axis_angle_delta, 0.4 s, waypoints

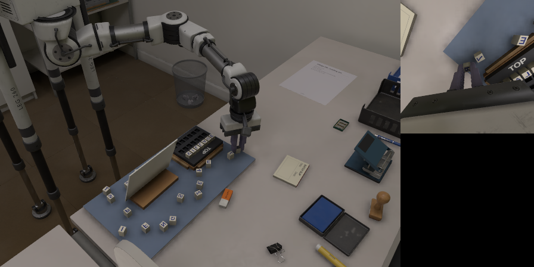R 812 152 785, 0 0 -100, -61 -79 0, 15. Camera 1153 -535 1494, -44 62 -65, 81 58 1

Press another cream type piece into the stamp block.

position: -0.8 -0.6 3.0; gripper: 0.0
